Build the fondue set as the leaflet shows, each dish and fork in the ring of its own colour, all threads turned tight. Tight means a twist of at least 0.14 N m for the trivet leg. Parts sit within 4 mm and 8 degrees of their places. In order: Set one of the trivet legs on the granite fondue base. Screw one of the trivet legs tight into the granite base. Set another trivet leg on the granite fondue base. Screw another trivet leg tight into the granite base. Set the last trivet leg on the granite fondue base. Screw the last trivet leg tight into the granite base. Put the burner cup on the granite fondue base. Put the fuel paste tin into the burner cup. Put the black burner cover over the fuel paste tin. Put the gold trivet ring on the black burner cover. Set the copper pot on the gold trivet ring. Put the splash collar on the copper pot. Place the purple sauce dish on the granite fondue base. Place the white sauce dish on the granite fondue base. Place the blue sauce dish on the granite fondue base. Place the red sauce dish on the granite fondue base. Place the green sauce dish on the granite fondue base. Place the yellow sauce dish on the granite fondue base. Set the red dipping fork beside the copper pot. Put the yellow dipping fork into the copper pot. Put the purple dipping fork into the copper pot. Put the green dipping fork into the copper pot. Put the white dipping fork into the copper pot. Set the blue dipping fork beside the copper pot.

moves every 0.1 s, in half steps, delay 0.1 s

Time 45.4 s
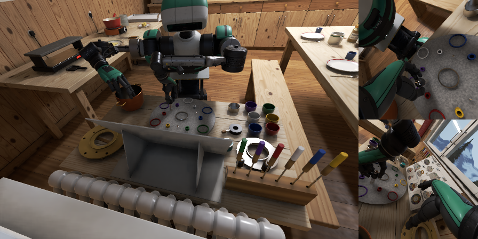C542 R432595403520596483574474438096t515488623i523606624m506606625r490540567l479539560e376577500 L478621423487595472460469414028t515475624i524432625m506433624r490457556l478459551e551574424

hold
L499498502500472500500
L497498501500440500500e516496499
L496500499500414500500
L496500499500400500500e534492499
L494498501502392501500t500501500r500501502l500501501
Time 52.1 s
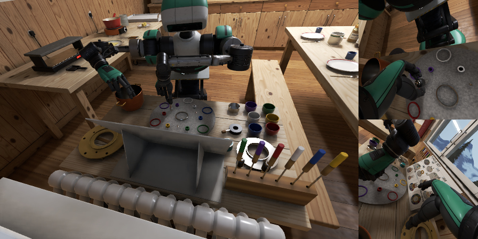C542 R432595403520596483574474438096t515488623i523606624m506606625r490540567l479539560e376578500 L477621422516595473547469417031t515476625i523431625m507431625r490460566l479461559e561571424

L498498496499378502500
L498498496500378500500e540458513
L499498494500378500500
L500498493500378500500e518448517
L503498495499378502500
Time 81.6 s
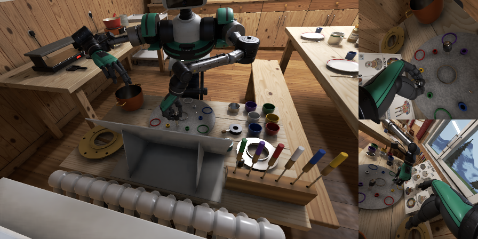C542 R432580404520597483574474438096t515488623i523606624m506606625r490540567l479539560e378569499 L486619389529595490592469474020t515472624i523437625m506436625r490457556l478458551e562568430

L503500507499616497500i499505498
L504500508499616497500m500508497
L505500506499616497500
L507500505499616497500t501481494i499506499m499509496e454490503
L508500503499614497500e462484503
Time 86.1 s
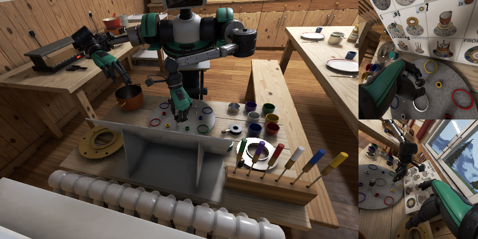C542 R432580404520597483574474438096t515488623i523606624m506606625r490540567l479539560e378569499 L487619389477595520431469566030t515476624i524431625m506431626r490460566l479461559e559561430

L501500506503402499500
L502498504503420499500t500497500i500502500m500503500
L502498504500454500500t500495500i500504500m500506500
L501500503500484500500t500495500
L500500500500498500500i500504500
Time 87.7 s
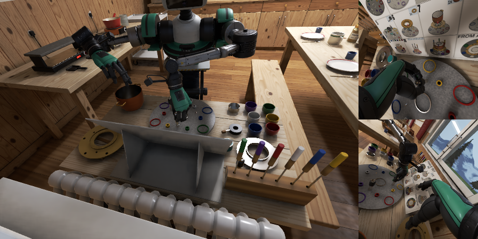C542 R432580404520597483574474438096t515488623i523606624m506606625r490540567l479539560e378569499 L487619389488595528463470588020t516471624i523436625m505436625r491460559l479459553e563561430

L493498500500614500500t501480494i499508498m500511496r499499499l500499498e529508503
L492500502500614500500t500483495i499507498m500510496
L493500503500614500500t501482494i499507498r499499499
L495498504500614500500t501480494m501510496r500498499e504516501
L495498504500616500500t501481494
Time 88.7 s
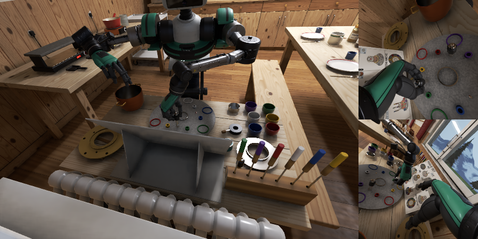C542 R432580404520597483574474438096t515488623i523606624m506606625r490540567l479539560e378569499 L486619389530595494594470484020t515471624i523436624m506436625r490457556l478458551e563568430

L502498508499614497500t500482494
L504500508499614497500
L505498506499616497500e449492504
L507498505499616497500t500483495e451486505
L507500505499616497500e456486504
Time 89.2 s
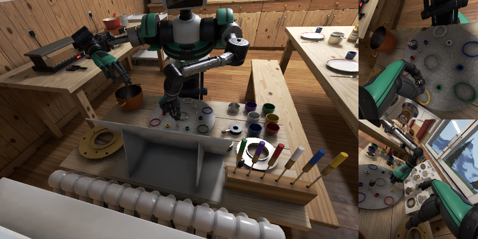C542 R432580403520597483574474438096t515488623i523606624m506606625r490540567l479539560e378569499 L486619390510595470535469412020t516471624i523436625m507436625r490457556l478458551e551567431

L506500502499612497500e466488503
L504498501498600496500
L504498501498580496500t499488497i500504499m500506498
L503498499498548496500t499496499i500501499m500502499
Lt500501500i500499500m500499500
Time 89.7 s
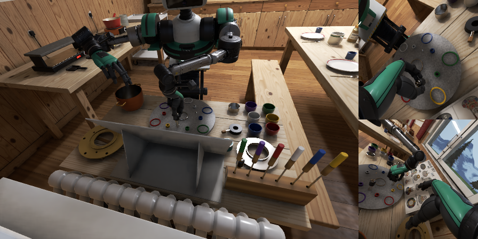C542 R432580404520597483574474438096t515488623i523606624m506606625r490540567l479539560e378569499 L487619390484595473456468416021t516471624i524436625m507436625r490457556l478458551e546566431

Lt500501500m500499500
Lt500502500i499499500m500498500
Lt500502500i500498500m500497500
Lt500503500i500497500
Li500498500
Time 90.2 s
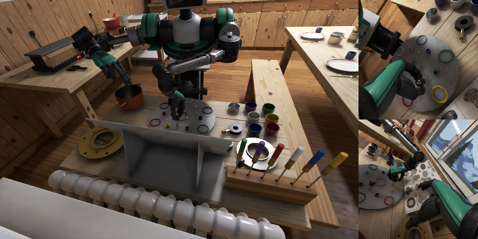C542 R432580404520597483574474438096t515488623i523606624m506606625r490540567l479539560e378569499 L487619390484595472453468418027t517474624i523433625m507433625r490457556l478458551e546565432

Lt499501500m500499500r500501502l500501501
Lm500499500r500502506l501502505
Lt499500500r500501504l500502504
Lr500503504l500501506
Lr500502504
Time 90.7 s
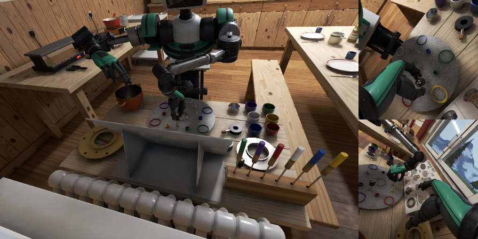C542 R432580404520597483574474438096t515488623i523606624m506606625r490540567l479539560e378569499 L487619390484595472453468418030t516476624i523431625m507431625r490459560l478460555e546565432

L500500500500496500500l501500504
L499500502500470500500
L498500503500440500500r500500502
L496500502502414501500r500499501e514506497
L494500501501396503500r500499501
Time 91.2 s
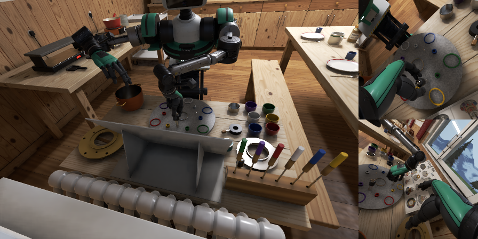C542 R432580404520597483574474438096t515488623i523606624m506606625r490540567l479539560e378569499 L486619390496595469486468406030t516476624i523431625m507431625r490460565l479460559e547567431

L494498498499388502500
L494498498499386502500e541506497
L495498497501386503500
L498500496501386503500
L498502496501386503500e553500497
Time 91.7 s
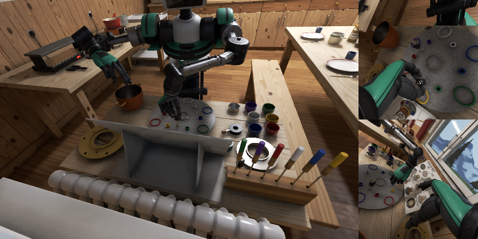C542 R432580404520597483574474438096t515488623i523606624m506606625r490540567l479539560e378569499 L486619390524595479573468439030t516476624i523431625m507431625r490460566l479460560e557569430

L499500494501386503500
L500498493501386503500
L499498494501386503500e539486503
L501498496500386500500
L502498497500386500500
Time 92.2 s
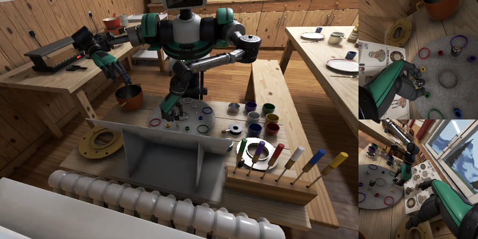C542 R432580404520597483574474438096t515488623i523606624m506606625r490540567l479539560e378569499 L486619389529595509590469530030t516476624i523431625m507431625r490460566l479460560e567565431

L505500496502384501500e514478500
L503498495501384503500
L505500496500386500500
L506498499500386500500e482482498
L507500500500386500500
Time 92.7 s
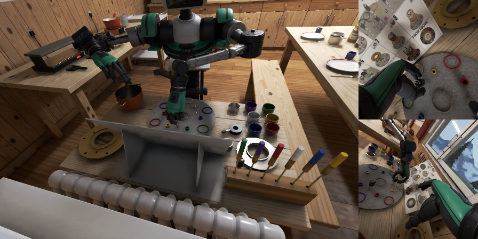C542 R432580404520597483574474438096t515488623i523606624m506606625r490540567l479539560e378569499 L487620389506595530521470593030t516476624i523431625m507431625r490460566l479460560e568561431

L506498502500386500500
L505500503500384500500e461496497
L504500505502384501500
L504500505503386499500
L504500505503388499500e454506500
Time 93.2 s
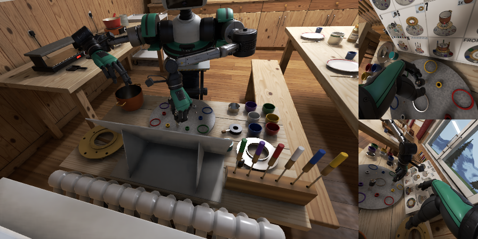C542 R432580404520597483574474438096t515488623i523606624m506606625r490540567l479539560e378569499 L487619389479595522439469573030t516476624i523431625m507431625r490460566l479460560e561560430

L501500506503400499500
L501498506500420500500t499497500i500501500m500503500
L499500504500454500500t499495500i500504500m500505500
L501498503t500495500m500505500
Li500504500m500501500
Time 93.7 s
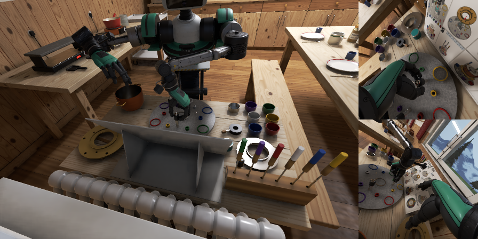C542 R432580404520597483574474438096t515488623i523606624m506606625r490540567l479539560e378570499 L487619389469595505407469518023t515472625i523434625m507434626r490460566l479460560e553562430

Lt501493498i500502499m499504498
Lt502480493i499508498m499509496r500500498l500500498
L500500500500504500500t502478492i499509497m499510496r500500497
L501500498500528500500t501481494i499508498r500500497l501500497
L499500497500560500500r500500497
L498500496500588500500r500500497l501500498e532486500
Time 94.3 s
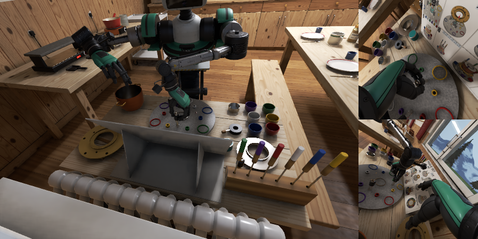C542 R432580404520597483574474438096t515488623i523606624m506606625r490540567l479539560e378569499 L487619389471595511412469537020t515470624i524435625m506435625r490460562l479460557e555562430

L496500495500604500500t501482495i499507498r500500497l500500498
L496500495500612500500t501483495i499506498m500509497r500500497l500500498
L495500497500614500500t501484495l500500498e543496501
L494500498500614500500t500485495m501508497r500499498l500499498
L494500498500614500500t500484495l500499498
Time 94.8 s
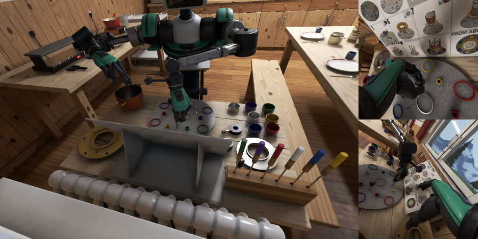C542 R432580404520597483574474438096t515488623i523606624m506606625r490540567l479539560e378570499 L487619389494595530481470593020t515470624i523436625m506435625r491460558l479460553e564560430

L493500500499614502500r499499498l500499498e529506503
L493500503499614502500r499499499
L493500503500614500500t501481494i499506499m500509497l500499499
L493500503500614500500t502480493i499508498m500511496r500498499
L494500505500614500500t502478493e496518499
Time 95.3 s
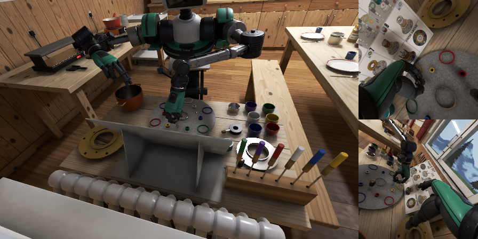C542 R432580404520597483574474438096t515488623i523606624m506606625r490540567l479539560e378569499 L487620389523595520570469565020t514471624i524436625m506435625r490458556l478458551e569564431

L495500507500614500500t502479493i499507498e485516497
L497498508500616500500t502480493i499506498m499510496e475518497
L497498508501616498500t502481494m499509496e465518498
L500498507501614498500m500508497e455512498
L500500507501614498500t500482495
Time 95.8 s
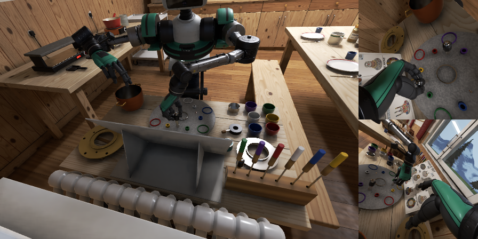C542 R432580404520597483574474438096t515488623i523606624m506606625r490540567l479539560e378569499 L486620389529595491592469474020t516471624i524436625m506436625r490457556l478458551e563568430

L502498508499616497500t500482494
L503500507499616497500e447496500
L504500505499616497500
L505500506499616497500
L507498505499614497500
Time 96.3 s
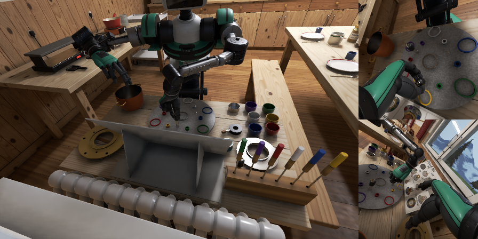C542 R432580404520597483574474438096t515488623i523606624m506606625r490540567l479539560e378570499 L486620390506595469525468409020t516471624i524436625m507436625r490457556l478458551e551568431

L506500502501612496500e464484507
L504498501499600494500
L504498501498580496500t499486496i499504499m500506498
L503498499499546497500t499496499i500502500m500502499
L502498501499518497500t500501500i500499500m500499500
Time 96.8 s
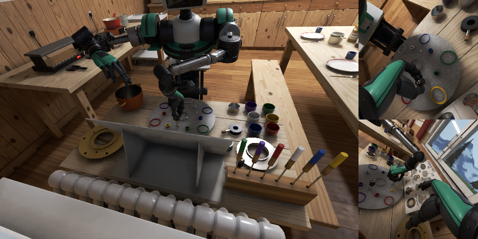C542 R432580404520597483574474438096t515488623i523606624m506606625r490540567l479539560e378569499 L487620390484595473455468416021t516471624i524435625m507435625r490457556l478458551e546565431

Lt500502500m500499500
Lt500502500i500498500m500498500
Lt500502500i500498500m500497500
Lt500502500i500498500
Li500499500
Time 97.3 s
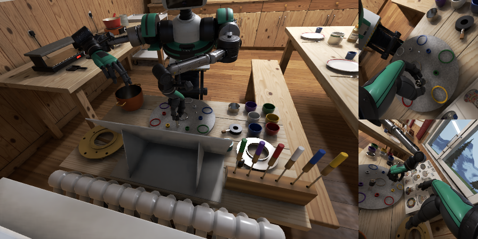C542 R432580404520597483574474438096t515488623i523606624m506606625r490540567l479539560e378569499 L487619390485595473453469417027t516474624i524433625m507433625r490457556l478458551e545565431

Lt499501500m500499500r500500503l501502502
Li500499500m500499500r500501504l501503503
Lr500503505l500502505
Lr500502505l500501504
Lr500500504
L500500500500496500500r500499503l501500502
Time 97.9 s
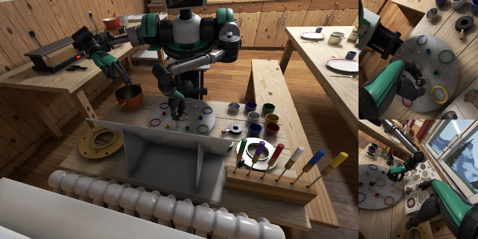C542 R432580404520597483574474438096t515488623i523606624m506606625r490540567l479539560e378569499 L487619390485595472453469417029t515475624i524431625m507431625r490460562l478461556e546565431

L499500502500470500500r500500502
L496500502499440502500r500500502l500500502
L496500502499414502500r500501501e517506497
L496500499501396503500
L494498498502388501500r500500501
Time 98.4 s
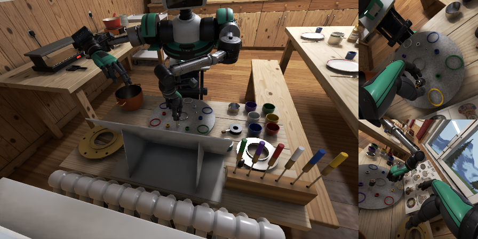C542 R432580404520597483574474438096t515488623i523606624m506606625r490540567l479539560e378569499 L486620390496595468487468406029t515475624i524431625m507431625r490459565l478461559e547567431

L494500498502386501500e539506496
L495500497499386502500
L498500496499386502500
L498498496501388503500e552498499
L499498494501388503500
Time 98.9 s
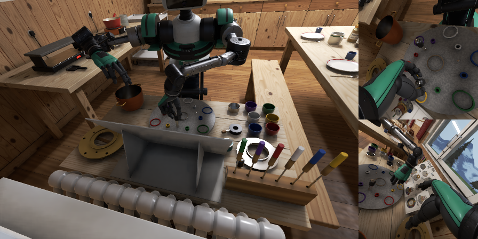C542 R432580404520597483574474438096t515488623i523606624m506606625r490540567l479539560e378570499 L486620389526595482579468447029t515475624i524431625m507431625r490459566l478461559e559568430

L499498494501386503500
L501500496499386502500e544486503
L502500494500386500500
L503498495502386501500
L503498495501386503500e513476502
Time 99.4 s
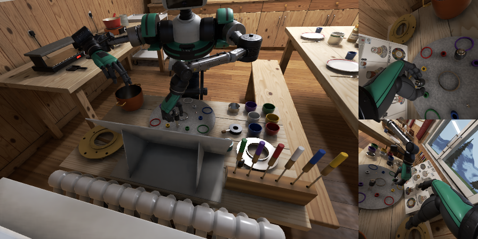C542 R432580404520597483574474438096t515488623i523606624m506606625r490540567l479539560e378569499 L486620389530595509590469530029t515475624i524431625m507431625r490459566l478461559e568565431

L504500498499386502500
L504498498500386500500
L506500499502386501500e482484498
L506500499500386500500
L506500502500386500500
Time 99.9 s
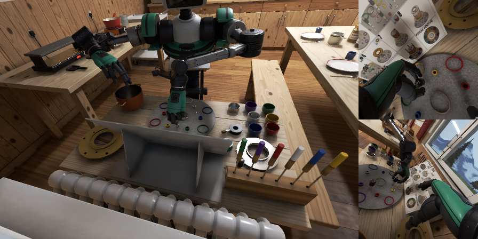C542 R432580404520597483574474438096t515488623i523606624m506606625r490540567l479539560e378569499 L487620389506595530522470593029t515475624i524431625m507431625r490459566l478461559e568561431

L505500503500386500500e461496497
L505498503502386501500
L504498505503386499500e455502498
L504500505503388499500
L501500506501402498500
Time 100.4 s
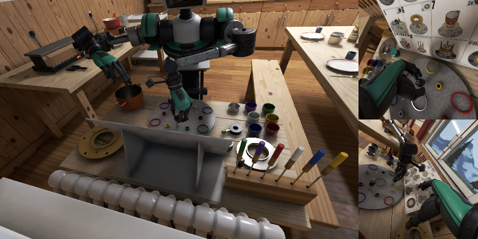C542 R432580404520597483574474438096t515488623i523606624m506606625r490540567l479539560e378570499 L487620389475595518426469560029t515475624i524431625m507431625r490459566l478461559e557561430

L501498506501422498500t500497500i499501501m500503500
L501500506500454500500t500495500i499503501m500505500e482502502
L501500503500482500500t500495500i500504500
L500498500t500496499i500503499
Lt501484495i499507497m499507497r500500498l501499499
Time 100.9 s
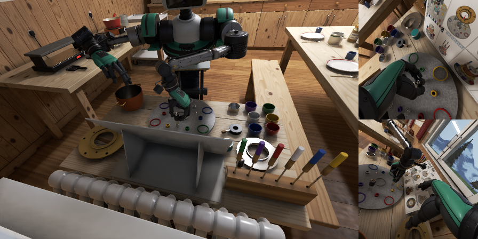C542 R432580404520597483574474438096t515488623i523606624m506606625r490540567l479539560e378569499 L487620389470595505407469520023t515472625i524434626m507435625r490459566l478461559e553562431

Lt502474490i498512496m499512494r500500497l501500497
L500498500500506500500t503472489i498513496m499513494l501500497
L501498498500530500500t503472489i498513496m499515494r500500497l501500497
L499498497500558500500t503472489r500500497
L499498497502586501500t503473490m500514494r500500497l500500498
